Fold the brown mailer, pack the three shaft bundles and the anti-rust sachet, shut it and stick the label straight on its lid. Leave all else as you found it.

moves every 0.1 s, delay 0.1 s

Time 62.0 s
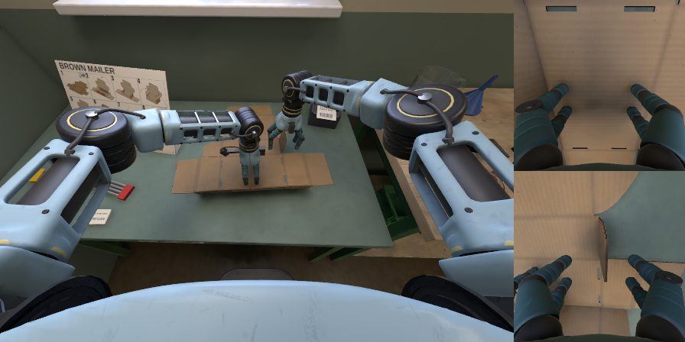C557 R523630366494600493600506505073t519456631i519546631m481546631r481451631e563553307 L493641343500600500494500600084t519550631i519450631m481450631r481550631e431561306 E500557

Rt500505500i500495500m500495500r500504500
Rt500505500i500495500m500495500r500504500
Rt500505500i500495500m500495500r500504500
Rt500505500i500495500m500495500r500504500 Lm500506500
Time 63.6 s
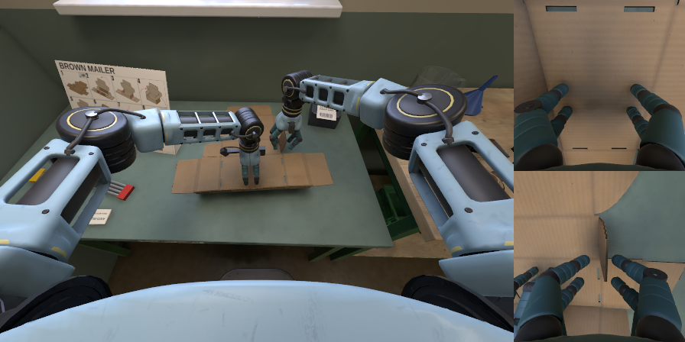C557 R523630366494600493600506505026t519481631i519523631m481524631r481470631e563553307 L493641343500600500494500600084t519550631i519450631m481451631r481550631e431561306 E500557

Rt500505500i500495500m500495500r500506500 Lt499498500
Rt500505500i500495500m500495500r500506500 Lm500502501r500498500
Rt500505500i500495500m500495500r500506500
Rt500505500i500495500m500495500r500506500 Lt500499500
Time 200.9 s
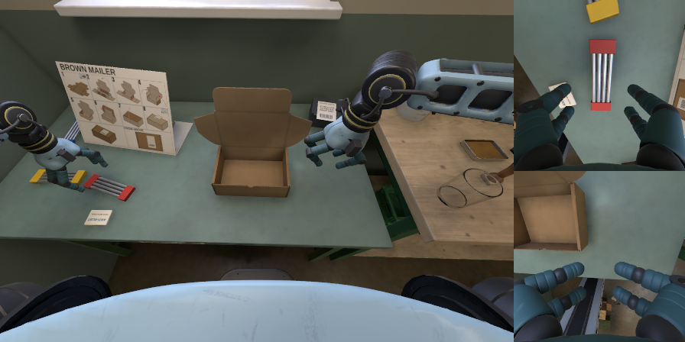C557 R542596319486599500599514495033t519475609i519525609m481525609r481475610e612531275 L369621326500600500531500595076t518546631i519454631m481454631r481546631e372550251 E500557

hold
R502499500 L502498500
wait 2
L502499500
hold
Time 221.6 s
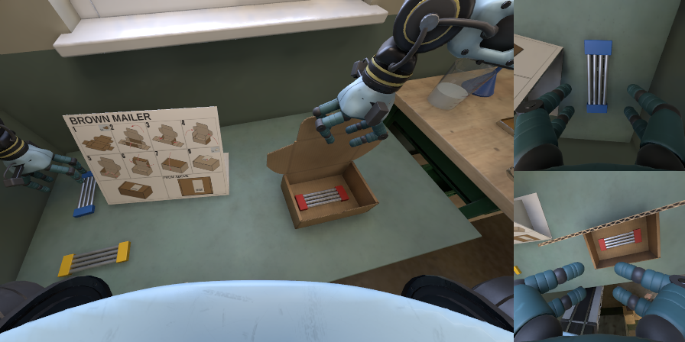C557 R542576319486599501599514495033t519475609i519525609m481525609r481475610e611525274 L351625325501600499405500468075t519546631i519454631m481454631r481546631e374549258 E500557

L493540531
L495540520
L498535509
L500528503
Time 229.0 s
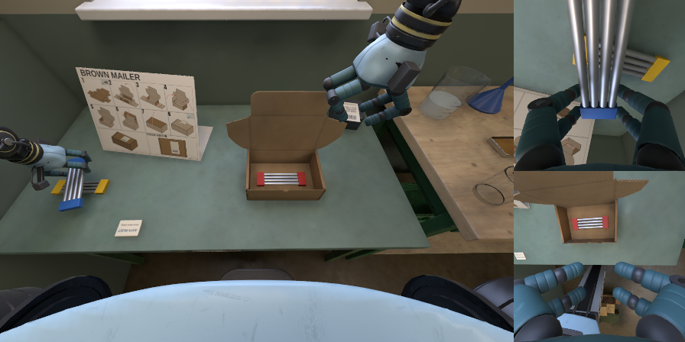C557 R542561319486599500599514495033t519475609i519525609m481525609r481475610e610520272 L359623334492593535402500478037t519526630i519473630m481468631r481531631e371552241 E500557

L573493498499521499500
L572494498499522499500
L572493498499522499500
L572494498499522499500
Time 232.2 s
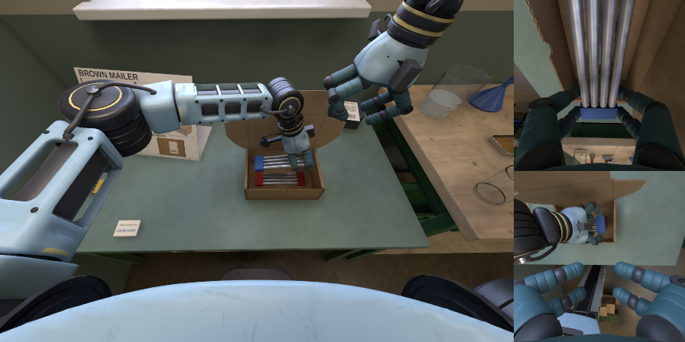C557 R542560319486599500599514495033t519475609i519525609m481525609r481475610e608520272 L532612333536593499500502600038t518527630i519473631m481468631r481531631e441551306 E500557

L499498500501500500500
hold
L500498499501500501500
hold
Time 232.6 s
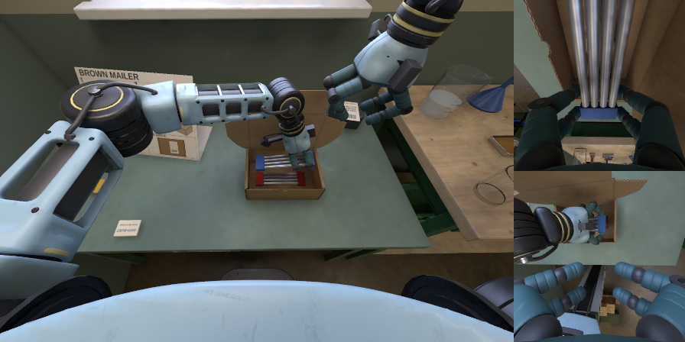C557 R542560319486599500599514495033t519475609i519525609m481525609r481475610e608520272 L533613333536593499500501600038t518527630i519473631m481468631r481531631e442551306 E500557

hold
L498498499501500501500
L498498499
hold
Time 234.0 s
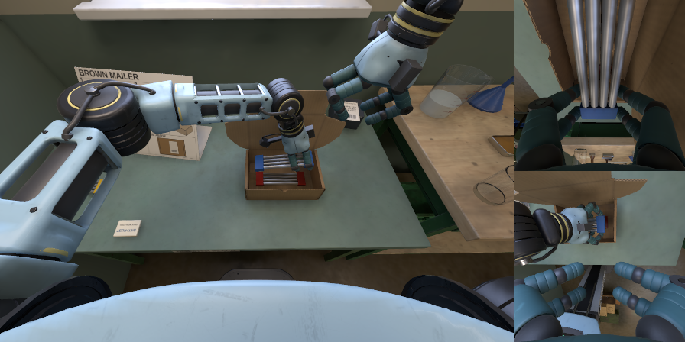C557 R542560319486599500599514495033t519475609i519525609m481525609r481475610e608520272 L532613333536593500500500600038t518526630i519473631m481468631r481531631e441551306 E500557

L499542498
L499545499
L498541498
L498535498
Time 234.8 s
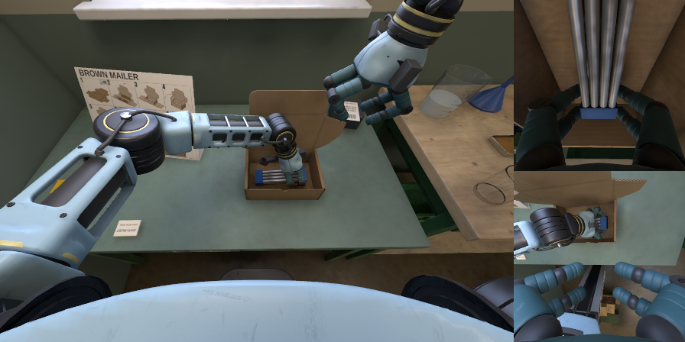C557 R542560319486599500599514495033t519475609i519525609m481525609r481475610e608520272 L532636333536593500500500600036t518526630i519474631m481468631r481531631e444562305 E500557

L499501499t500478493i499536483m499541482
Li499536483r499460481
hold
Lt500479493i499535484m499540483r499460482
L499500499500500502500t500489497i500519494m500522494r500478494
L500500499500500505500t499500500i500499500m500499500r500500501
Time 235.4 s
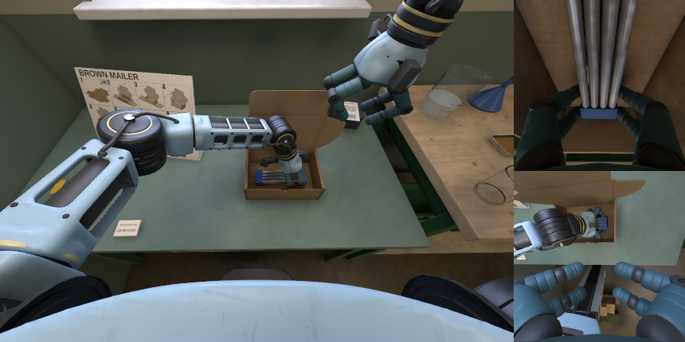C557 R542560319486599500599514495033t519475609i519525609m481525609r481475610e608520272 L532636333535594500500500600036t519526630i519474631m481468631r481531631e445563305 E500557

L500500499500500508500t500502500i500498500m500498500r500502500
L501500499500500510500t500504500i500497500m500496500r500504500
L501500499500500512500t500511500i500489500m500491500r500510500
L501500499500500512500t500515500i500486500m500488500r500512500
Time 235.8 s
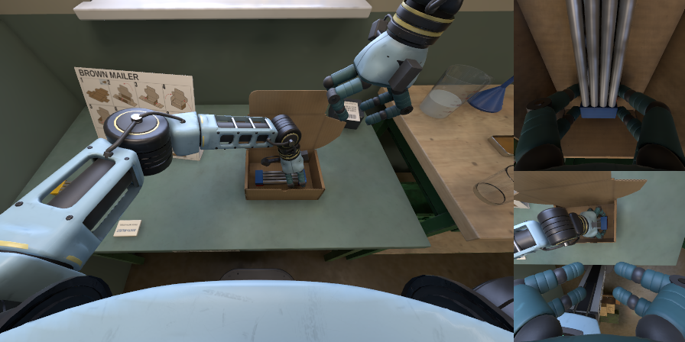C557 R542560319486599500599514495033t519475609i519525609m481525609r481475610e608520272 L532637334527596500500500600047t518531630i519468631m481464631r481535631e450561304 E500557

L501500498500500512500m500494500r500506500
L501501498500500512500t500504501i500495500m500499500
L501495498500500510500m500502500
L500486499i500501500
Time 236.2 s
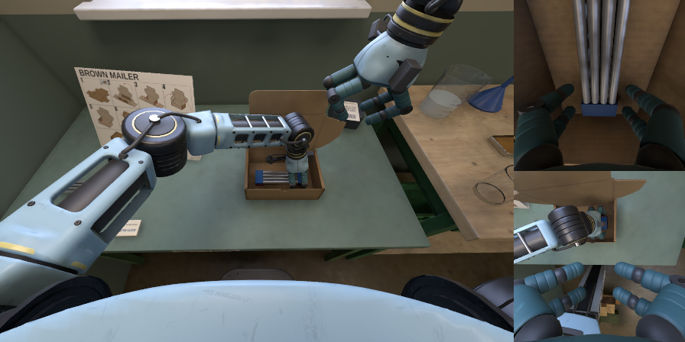C557 R542560319486599500599514495033t519475609i519525609m481525609r481475610e608520272 L532638333514599500500501600070t518543631i519457631m481456631r481543631e459561303 E500557

L500473499501500503500
L499461499501500502500
L499452499501500503500
L499446499500500503500
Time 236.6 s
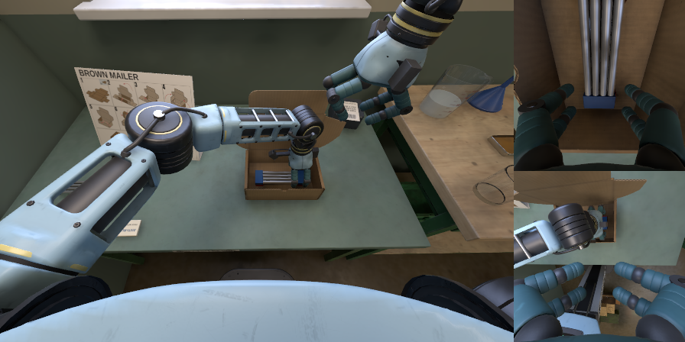C557 R542560319486599500599514495033t519475609i519525609m481525609r481475610e608520272 L532629334510600500500500600068t518542631i519458631m481457631r481542631e459555303 E500557

L500453498
L500469499
hold
hold
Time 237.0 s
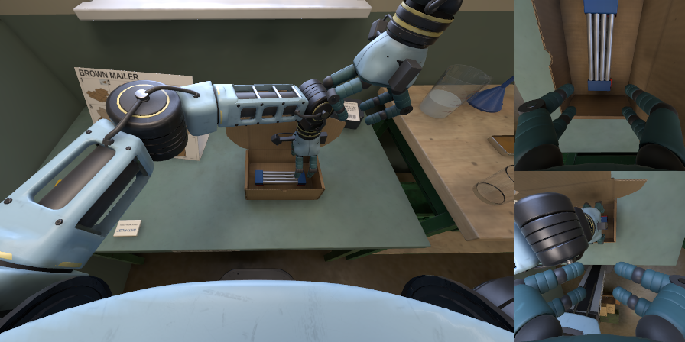C557 R542560319486599500599514495033t519475609i519525609m481525609r481475610e608520272 L533615334507600500500500600068t518542631i519458631m481457631r481542631e459549304 E500557

hold
hold
L476500497500500501500t500504500i500496500m500497500r500504500
L453501496
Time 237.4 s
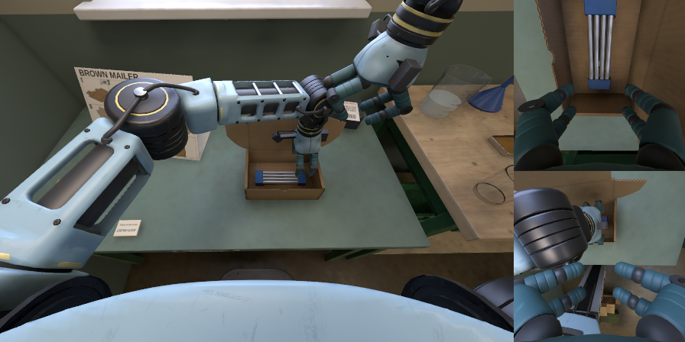C557 R542560319486599500599514495033t519475609i519525609m481525609r481475610e608520272 L533615334507600500500500600069t518542631i519458631m481457631r481542631e458548304 E500557

L433501496m500497500r500503500e435488510
L426501496
L424501495499500501500
L425501494
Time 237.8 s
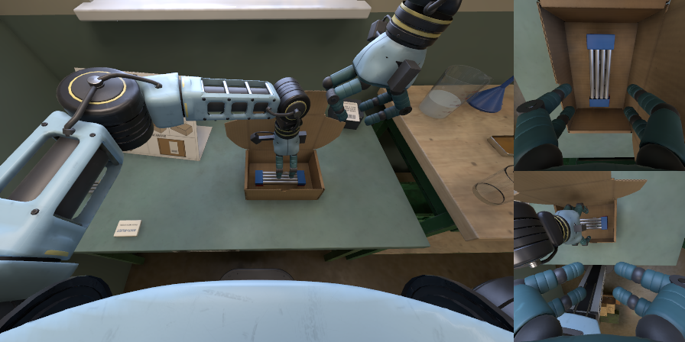C557 R542561319486599500599514495033t519475609i519525609m481525609r481475610e609520272 L513616333507600501500499600076t518546631i519454631m481455631r481546631e436545306 E500557

L426501494499500502500
L425501494
L425501495
L424501495
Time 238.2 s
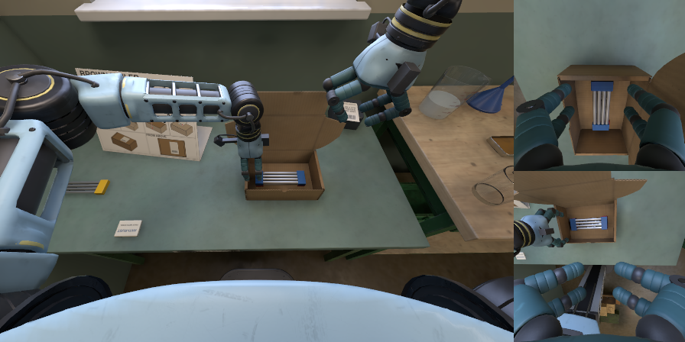C557 R542561319486599500599514495033t519475609i519525609m481525609r481475610e609520272 L489617331506600501500499600076t518546631i519454631m481454631r481546631e414544302 E500557

L425502495499500502500
L425502494e448497467
L426502495
L425501495500499502500
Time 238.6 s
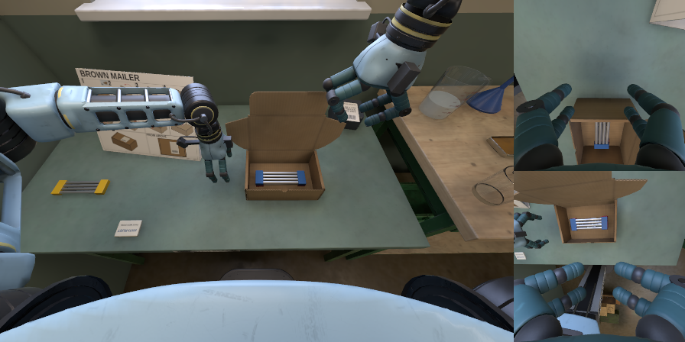C557 R542561319486599500599514495033t519475609i519525609m481525609r481475610e609520272 L463617330505600500500500600076t518546631i519454631m481454631r481546631e397543291 E500557

L425501495
L425501495
L425502494
L426502494499500502500
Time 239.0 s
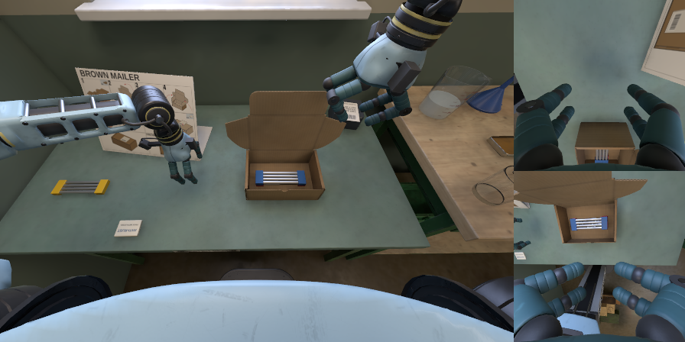C557 R542561319486599500599514495033t519475609i519525609m481525609r481475610e609520272 L439618329504600501499499600076t518546631i519454631m481454631r481546631e383545277 E500557

L426502494
L426501495
L425501495500500502500
L425502495
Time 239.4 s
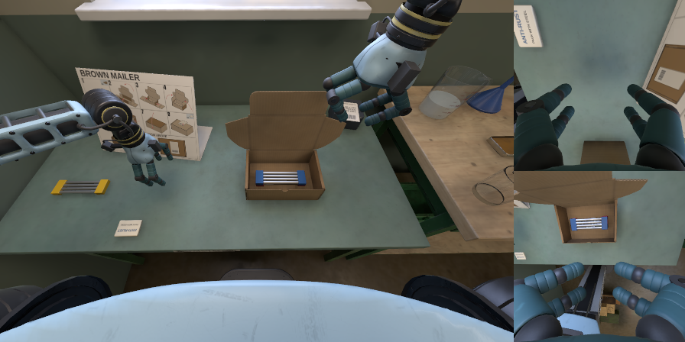C557 R542561319486599500599514495033t519475609i519525609m481525609r481475610e609520272 L419618328504600500499500600076t518546631i519454631m481454631r481546631e375548263 E500557

L425502494
L426502494500499502500
L426501495
L426501495
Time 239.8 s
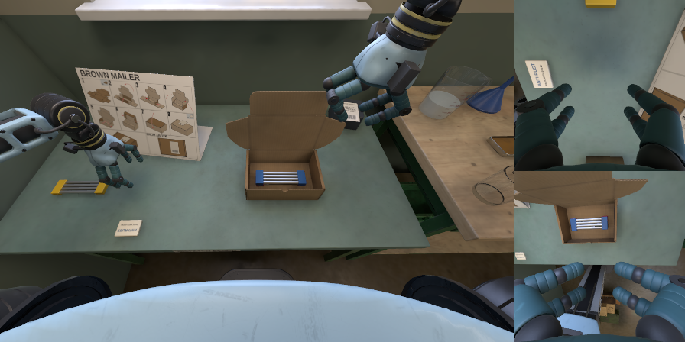C557 R542561319486599500599514495033t519475609i519525609m481525609r481475610e609520272 L395619327503600500499500600076t518546631i519454631m481454631r481546631e372550253 E500557

L426501495500500502500
L426501494
L426501495500500502500
L426501494
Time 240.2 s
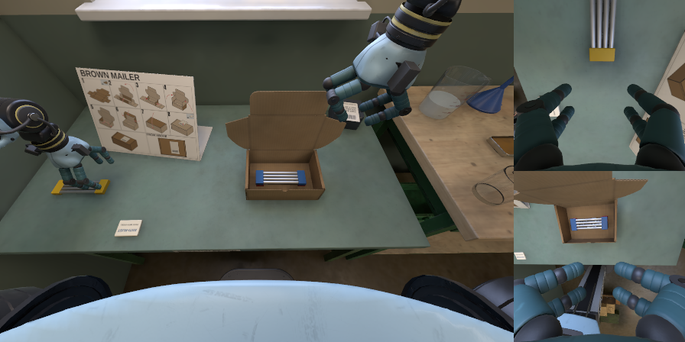C557 R542561319486599500599514495033t519475609i519525609m481525609r481475610e609520272 L371620326502600500499500600076t518546631i519454631m481454631r481546631e372551250 E500557

L426501494500500502500e502497512
Re499497501 L430500495e504496517
L449500496
hold
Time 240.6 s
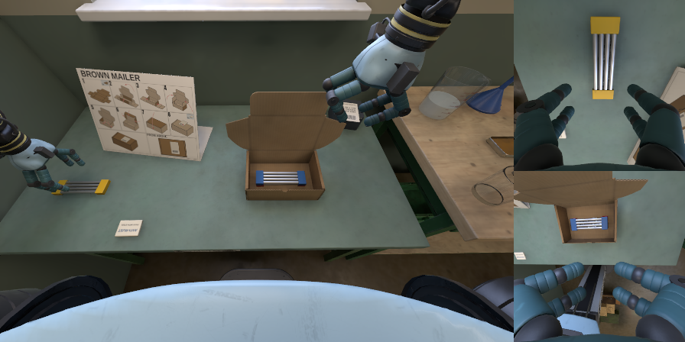C557 R542561319486599500599514495033t519475609i519525609m481525609r481475610e609520272 L348621324502600500498500600076t518546631i519454631m481454631r481546631e373551254 E500557

hold
L498498499
hold
hold
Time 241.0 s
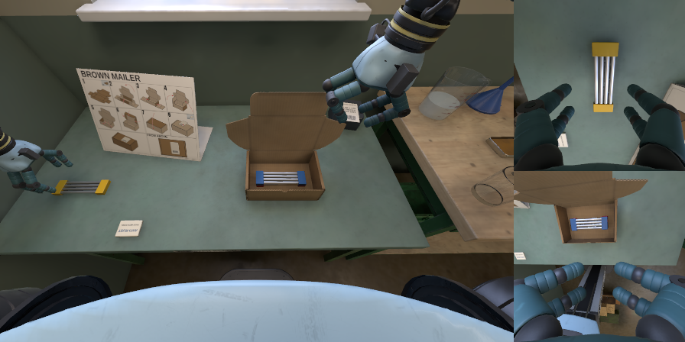C557 R542561319486599500599514495033t519475609i519525609m481525609r481475610e609520272 L343621324501600500499500600076t518546631i519454631m481454631r481546631e373550255 E500557

hold
hold
L502499500
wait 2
Re499504500 L515511503e500507501
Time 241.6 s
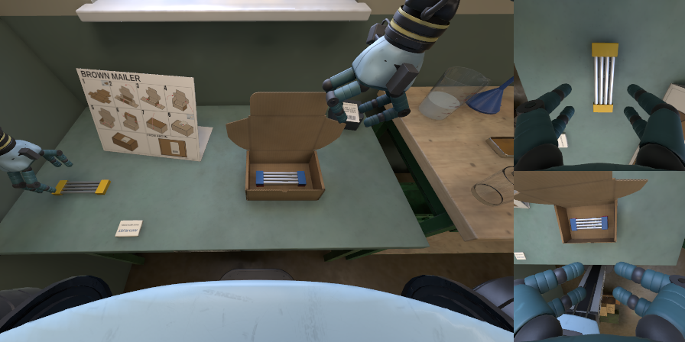C557 R542561319486599500599514495033t519475609i519525609m481525609r481475610e609520272 L343621324500600500499500600076t518546631i519454631m481454631r481546631e373550255 E500557

L528523506
L538533507
L539536505
L531538502
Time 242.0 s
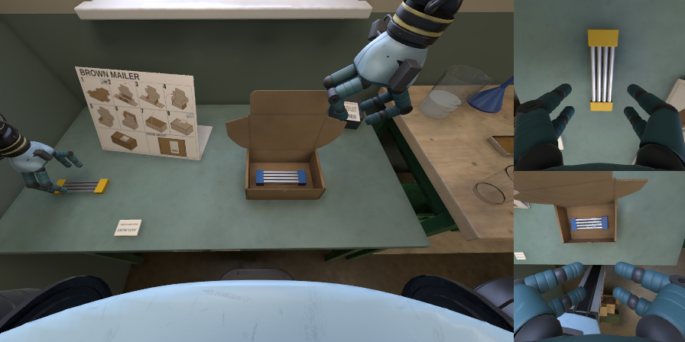C557 R542560319486599500599514495033t519475609i519525609m481525609r481475610e609520272 L351627326500600500499500600076t518546631i519454631m481454631r481546631e373552256 E500557

L521538500
L511533499
L505526499
L502516499
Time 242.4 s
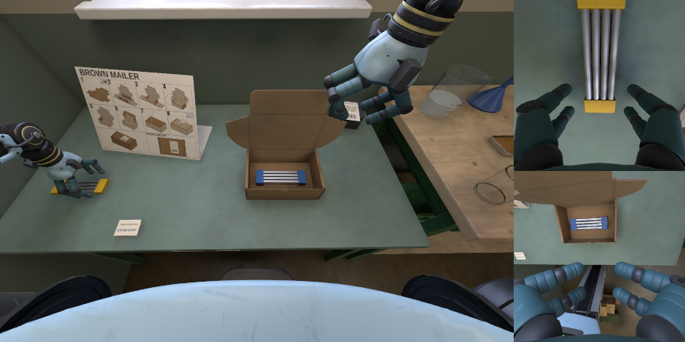C557 R542560319486599500599514495033t519475609i519525609m481525609r481475610e609520272 L358639327500600500498500600076t518546631i519454631m481454631r481546631e374554259 E500557

hold
hold
hold
hold
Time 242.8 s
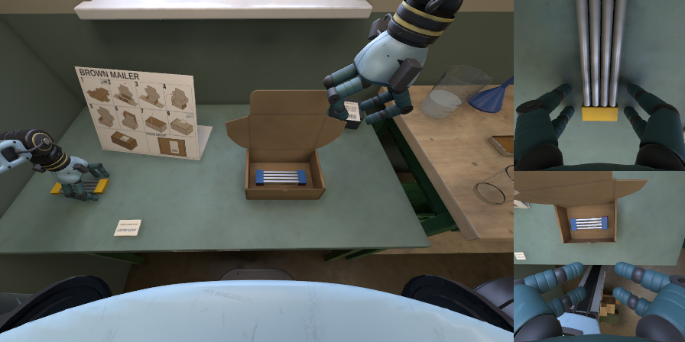C557 R542560319486599500599514495033t519475609i519525609m481525609r481475610e609520272 L358642327500600500498500600076t518546631i519454631m481454631r481546631e374554259 E500557

Lt500495500i500506500m500506500r500494500
Lt500489500i500512500m500512500r500488500
Lt500489500i500512500m500512500r500488500
Lt500489500i500512500m500512500r500488500
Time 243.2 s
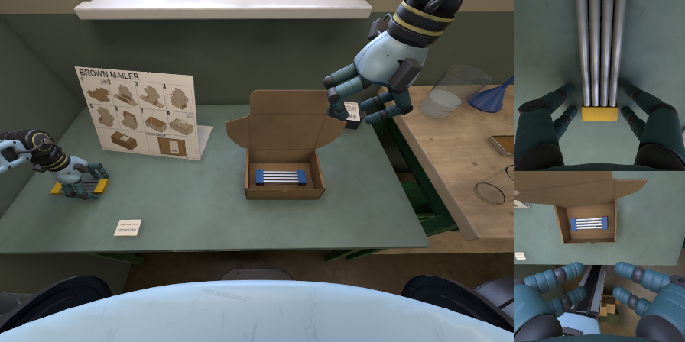C557 R542560319486599500599514495033t519475609i519525609m481525609r481475610e609520272 L358642327500600500499500600057t518537631i519464631m481465631r481535631e374554259 E500557

Lt500488500i500512500m500512500r500488500
Lt500496499i500507499m500507499r500492499
Lt500487496i500523493m500525493r500474493
Lt500476491i500537484m500541482r500458482
Lt500473490i500541480m500545478r500454478
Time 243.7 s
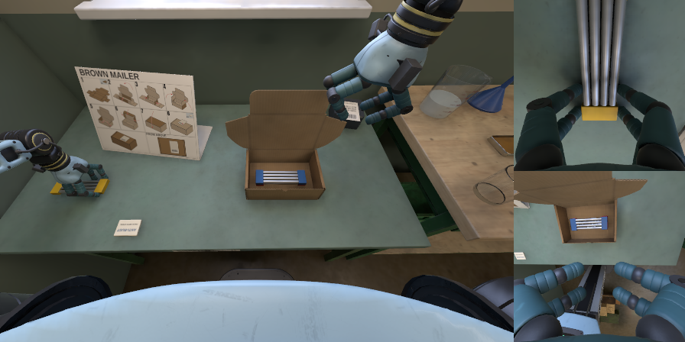C557 R542560319486599500599514495033t519475609i519525609m481525609r481475610e609520272 L358642327500600500498500600041t518529630i519472630m481469631r481532631e374554259 E500557

Li500540481
Lt500475491
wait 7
L500500498500500499500
L499499498500500494500
L498498498500500487500
L497497499500500481500
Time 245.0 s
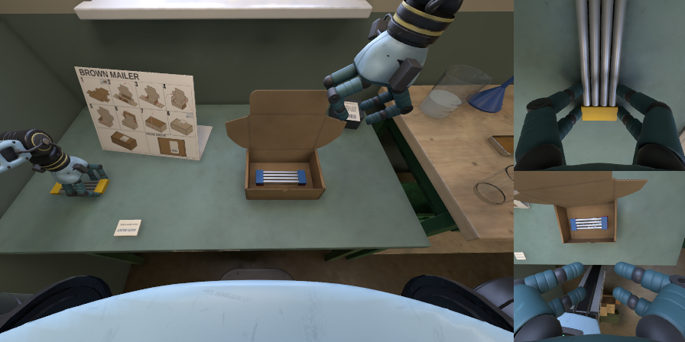C557 R542560319486599500599514495033t519475609i519525609m481525609r481475610e609520272 L358642327503600500499500600041t518529630i519472630m481469631r481532631e374555260 E500557

L497497499500500478500
L497497499501499477500
L497496500501499478500
L499492500501499483500
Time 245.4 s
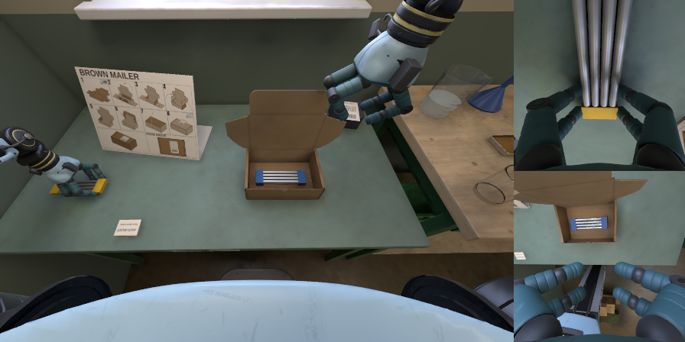C557 R542560319486599500599514495033t519475609i519525609m481525609r481475610e609520272 L357641327525597500499501600041t518529629i519472630m481469631r481532631e377558265 E500557

L500485500501500490500t500476493i500538482
L502474500
L502463499
L502456499
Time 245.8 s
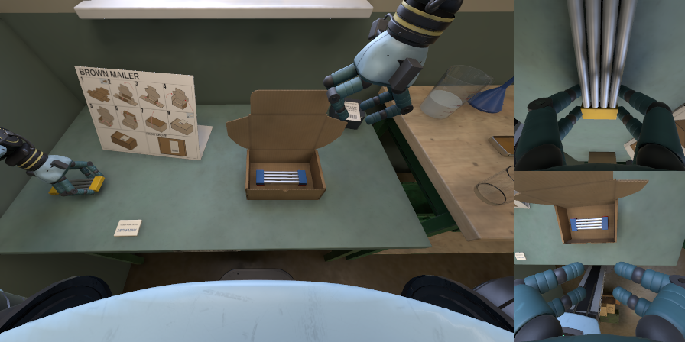C557 R542560319486599500599514495033t519475609i519525609m481525609r481475610e610520271 L357636326536593500498500600039t518528629i519473630m481469631r481532631e378557265 E500557

L505453499
L523463499
L545475500
L563485500
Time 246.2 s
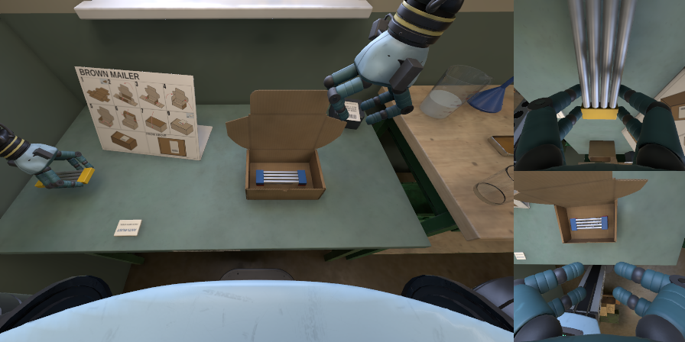C557 R542560319486599500599514495033t519475609i519525609m481525609r481475610e609520272 L361624327536593501498500600039t518528630i519473630m481469631r481532631e374553259 E500557

L571489501
L574491501
L574491501
L574491501
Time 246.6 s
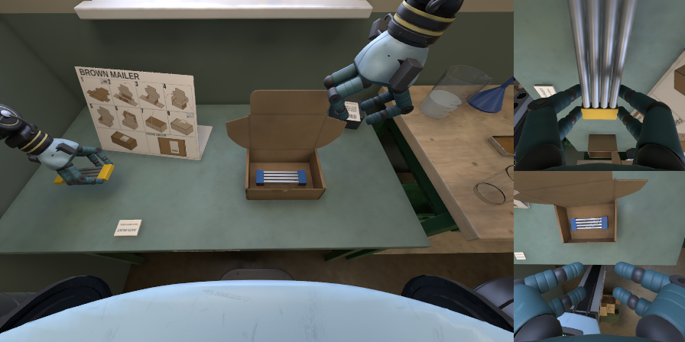C557 R542560319486599500599514495033t519475609i519525609m481525609r481475610e609520272 L382621327536593500498500600039t518528630i519473630m481469631r481532631e372552253 E500557

Re499500501 L574492500e501496505
L574492500
L574492500
L574492501
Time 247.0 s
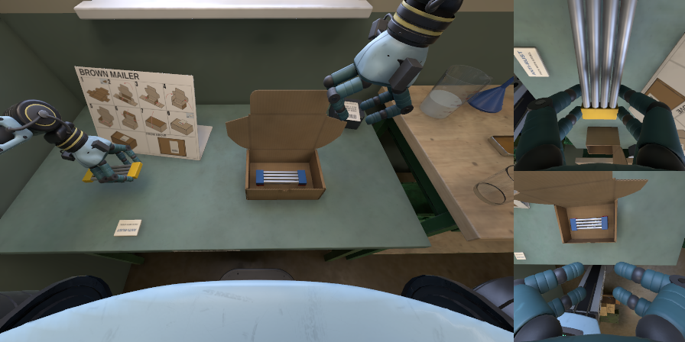C557 R542560319486599500599514495033t519475609i519525609m481525609r481475610e609520272 L408619328536593501498500600039t518528630i519473630m481469631r481532631e373551254 E500557

L574493502500501500500
L574494502
L575494502e515494536
L575494502e518494541
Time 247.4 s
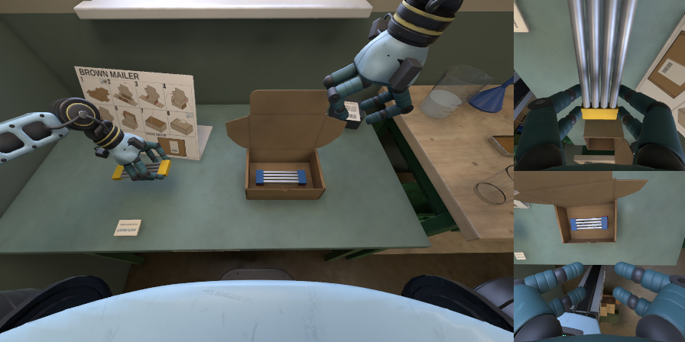C557 R542560319486599500599514495033t519475609i519525609m481525609r481475610e609520272 L429617329536593500499500600039t518528630i519473630m481469631r481532631e376550263 E500557

L574494503e521492542
L574494503
L574494503
L574494502
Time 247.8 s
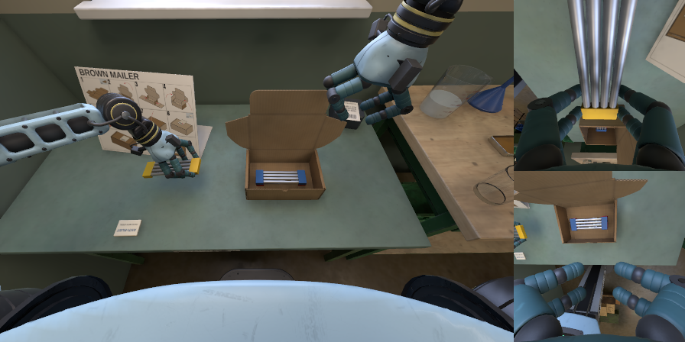C557 R542560319486599500599514495033t519475609i519525609m481525609r481475610e609520272 L452616330536593500499501600039t518528630i519473630m481469631r481532631e383548277 E500557

L574494502
L574494502
L574494502e550494543
L574495502e554494540
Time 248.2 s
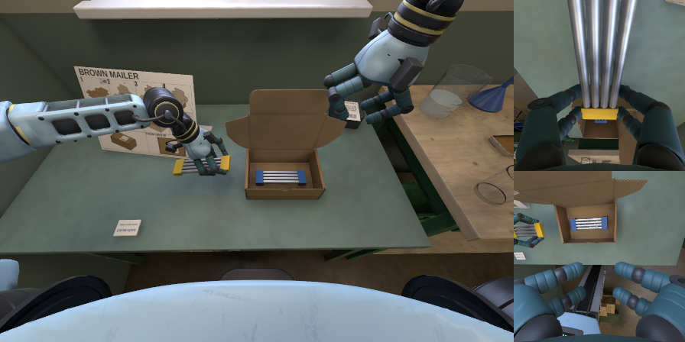C557 R542560319486599500599514495033t519475609i519525609m481525609r481475610e609520272 L475614331536593500499501600039t518528630i519474630m481469631r481532631e396546291 E500557

L574495502
L574495502
L574494502
L574494502
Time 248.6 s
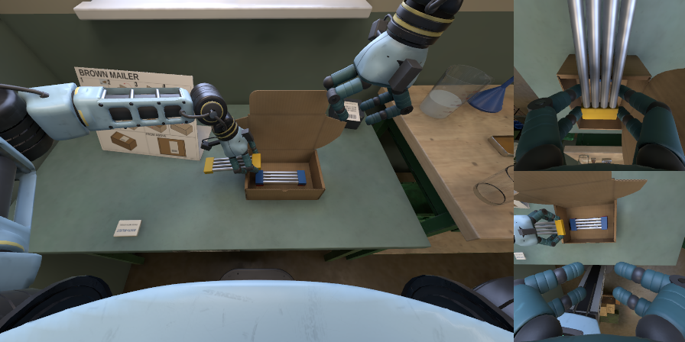C557 R542560319486599500599514495033t519475609i519525609m481525609r481475610e609520271 L499614332536593500499501600039t518528630i519473630m481469631r481532631e414546301 E500557

L573494502
L573494501t500477493i500537483r500454477
L570495500
L551496499
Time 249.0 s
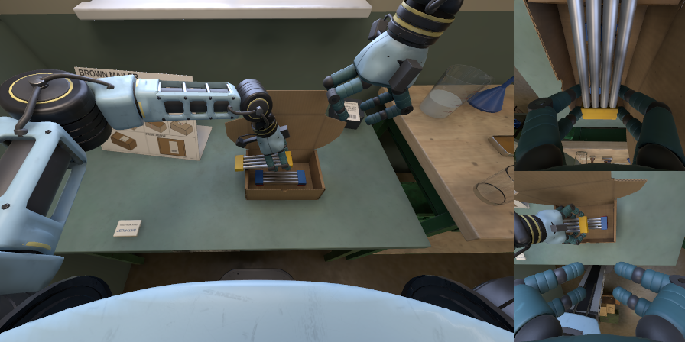C557 R542560319486599500599514495033t519475609i519525609m481525609r481475610e608520271 L522613334536593500499501600039t518528630i519473630m481469631r481532631e435547306 E500557

L529497499m500545478r500455478
L510497499501500500500
hold
hold
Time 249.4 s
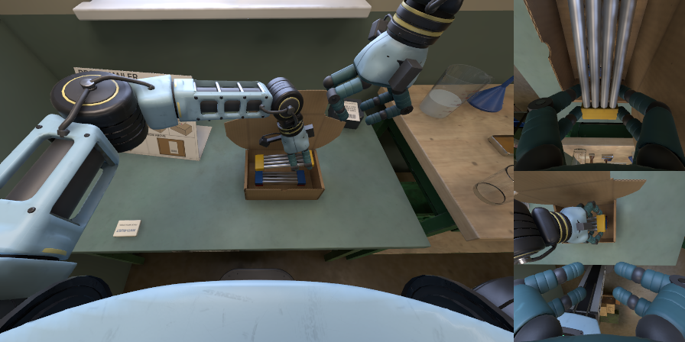C557 R542560319486599500599514495033t519475609i519525609m481525609r481475610e608520272 L532612334536593500499500600039t519528630i519473630m481469631r481532631e441548306 E500557

hold
hold
hold
L498498498
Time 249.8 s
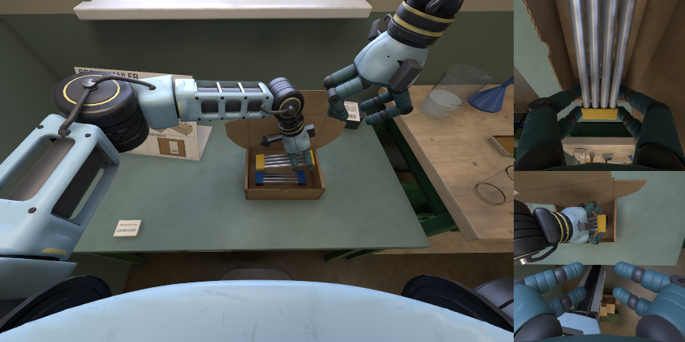C557 R542560319486599500599514495033t519475609i519525609m481525609r481475610e608520271 L532612334536593500499500600039t519528630i519473630m481469631r481532631e441548306 E500557

hold
hold
hold
hold
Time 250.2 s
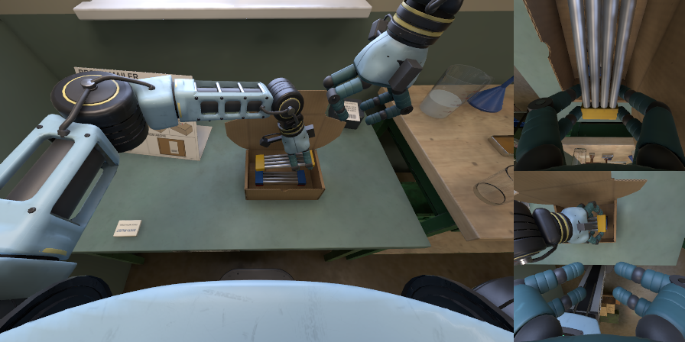C557 R542560319486599500599514495033t519475609i519525609m481525609r481475610e608520271 L532612334536593500499500600039t519528630i519473630m481469631r481532631e441548306 E500557

L499512499
L499526498
L498537498
L498539498500500501500
L498534499
